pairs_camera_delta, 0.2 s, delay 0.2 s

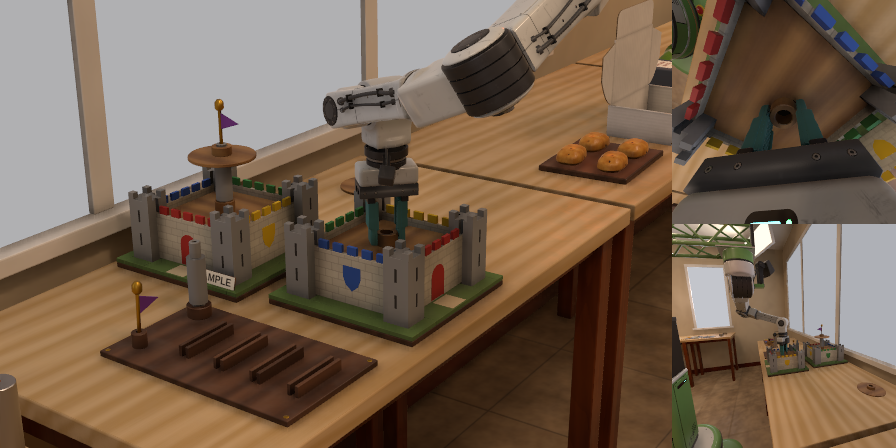R 83 18 1824, 2 93 36, -99 7 -13, 34. Base. Camera 771, -2 -93 -35

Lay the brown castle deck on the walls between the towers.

rotation rx=+0.0 ry=+0.5 rz=+0.2 grip=+18 | base forward=+0 left=+0 turn_left=+0.0
